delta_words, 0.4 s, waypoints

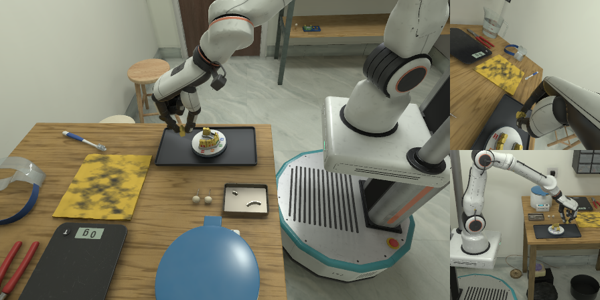R -140 442 472, -3 100 0, -100 -3 9, 0, tips 21 51 177, 22 83 178, 9 63 97, -14 58 85, -31 57 77. Base. Camera 528, -4 76 65, 100 5 0

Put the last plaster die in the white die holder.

R right 10 away 1 cw 15 close 1t501504499i501496499m500500500r500500500l500500500 B500500500
